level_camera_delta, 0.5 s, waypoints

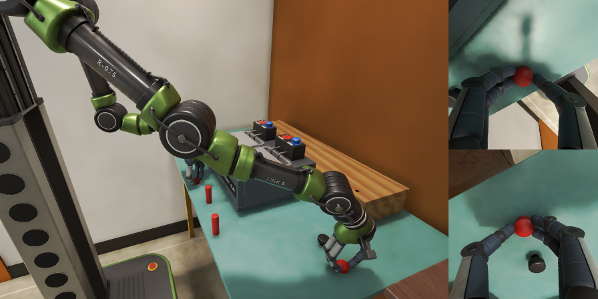R 298 540 431, -3 100 0, -100 -3 -4, 24, tips 0 -21 145, 12 19 147, -12 20 147. L -137 540 858, 1 100 3, -37 3 -93, 25, tips 0 23 146, 12 -20 147, -12 -20 147. Base. Camera 1321, -1 43 90, 100 3 0

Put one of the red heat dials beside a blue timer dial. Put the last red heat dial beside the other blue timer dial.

R495464528501493500484t500517493i500487495m500486495 L500445497500488500482t500482493i500514495m500513495 B500500500
